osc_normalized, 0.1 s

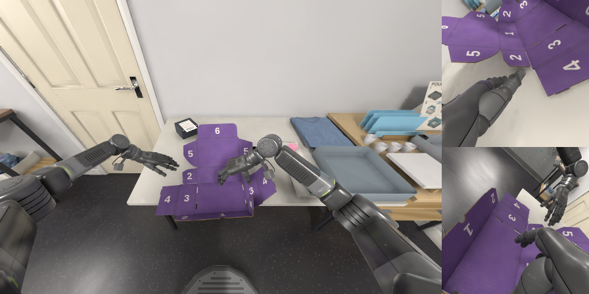R 439 -57 884, 0 0 -100, 2 100 0, 96, tips 15 -12 123, 24 106 124, 6 106 125, -10 40 66, -21 39 59. L 538 318 814, -1 1 -100, -24 97 1, 34, tips 69 -94 79, 26 -137 105, 4 -150 106, -16 -139 104, -38 -121 88. Base. Head 0 41. Camera 90 1 1408, 73 0 -68, 0 -100 0

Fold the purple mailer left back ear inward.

[0.000, 0.000, 0.000, 0.000, 0.000, 0.000, -1.00, 0.000, 0.000, 0.000, 0.000, 0.000, 0.000, 0.000, 0.000, 0.000, 0.000, 0.000, 0.000, 0.000, 0.000, 0.000, 0.000, 0.000, 0.000, 0.000, 0.000, 0.000, 0.44, -0.008, 0.012, 0.014, 0.004, 0.018, 0.018, 0.003, 0.076, 0.054, -0.001, 0.012, 0.007, -0.001, 0.006, 0.006, 0.000, 0.000, 0.000, 0.000, 0.000]
